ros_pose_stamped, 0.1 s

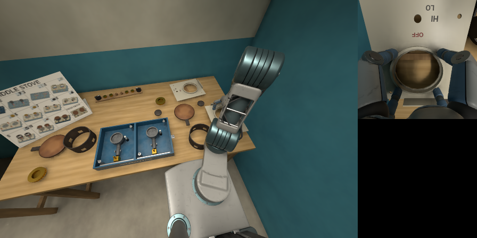R 448 -240 60, 0 0 -100, 70 72 0, 123, tips 0 -71 158, 72 0 158, 0 71 158, -71 0 158. Base. Head -11 55. Camera 11 149 705, 56 -11 -82, -18 -98 0
pose: {position: {x: 0.4483, y: -0.2396, z: 0.0600}, orientation: {x: 0.377, y: 0.926, z: 0.000, w: 0.002}}
gripper: {position: 0.1233}
thumb: {thumb_x: 0.0000, thumb_y: -0.0711, thumb_z: 0.1575}
index: {index_x: 0.0718, index_y: 0.0000, index_z: 0.1577}
middle: {middle_x: 0.0000, middle_y: 0.0712, middle_z: 0.1576}
ring: {ring_x: -0.0705, ring_y: 0.0000, ring_z: 0.1577}
base: {forward: 0.0000, left: 0.0000, turn_left: 0.000}
head: {pan: -0.186, tilt: 0.961}

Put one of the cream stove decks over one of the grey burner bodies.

pose: {position: {x: 0.4481, y: -0.2130, z: 0.1112}, orientation: {x: 0.377, y: 0.926, z: 0.000, w: 0.001}}
gripper: {position: 0.1085}
thumb: {thumb_x: 0.0000, thumb_y: -0.0529, thumb_z: 0.1577}
index: {index_x: 0.0403, index_y: 0.0000, index_z: 0.1565}
middle: {middle_x: 0.0000, middle_y: 0.0421, middle_z: 0.1565}
ring: {ring_x: -0.0425, ring_y: 0.0000, ring_z: 0.1567}
